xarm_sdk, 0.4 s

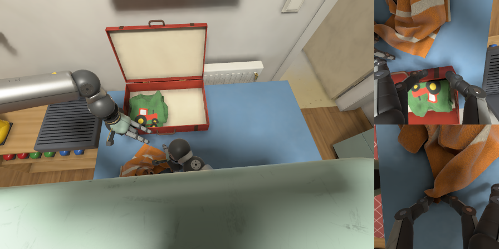R 289 42 21, 0 15 -99, 98 21 3, 13, tips 0 -15 145, 23 102 129, 0 15 146, -23 103 129. L 418 233 133, 0 -2 -100, 26 97 -2, 35, tips 0 27 144, 23 -100 132, 0 -25 146, -23 -99 132. Base. Head -5 64. Camera 115 -3 805, 44 -4 -90, -8 -100 0
right.set_servo_cartesian([289.0, 42.5, 21.2, 178.3, -8.4, 102.7])
right.set_gripper_position(86)
right.move_thumb(0.0, -15.1, 144.9)
right.move_index(23.0, 102.3, 129.2)
right.move_middle(0.0, 15.3, 146.3)
right.move_ring(-23.0, 102.6, 128.9)
left.set_servo_cartesian([417.5, 232.5, 132.8, -178.9, 0.1, 165.0])
left.set_gripper_position(235)
left.move_thumb(0.0, 27.4, 144.4)
left.move_index(23.0, -99.7, 131.8)
left.move_middle(0.0, -25.1, 146.4)
left.move_ring(-23.0, -99.2, 132.2)
base.move(0.0, 0.0, 0.0)
head.move(-4.7, 63.9)

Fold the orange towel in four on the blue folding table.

right.set_servo_cartesian([288.4, 42.1, 19.8, 178.5, -8.4, 102.7])
right.set_gripper_position(0)
right.move_thumb(0.0, -7.7, 145.0)
right.move_index(23.0, 102.4, 129.1)
right.move_middle(0.0, 10.5, 146.3)
right.move_ring(-23.0, 102.7, 128.8)
left.set_servo_cartesian([417.6, 232.5, 132.8, -178.9, 0.1, 165.0])
left.set_gripper_position(236)
left.move_thumb(0.0, 27.3, 144.5)
left.move_index(23.0, -103.5, 128.0)
left.move_middle(0.0, -25.5, 146.9)
left.move_ring(-23.0, -102.9, 128.6)
